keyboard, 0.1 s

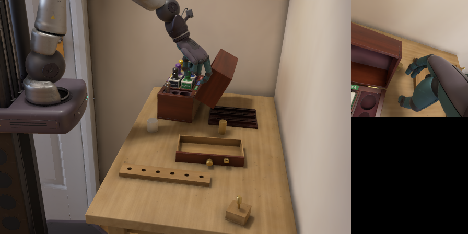R 80 468 1233, -4 98 18, 86 13 -49, 49, tips 15 15 124, 24 79 125, 7 79 126, -10 40 66, -21 40 60. Base. Camera 667, 1 45 89, 100 -3 0

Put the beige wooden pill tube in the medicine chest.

> d11 f8 s8 i2 q3 l1 x1
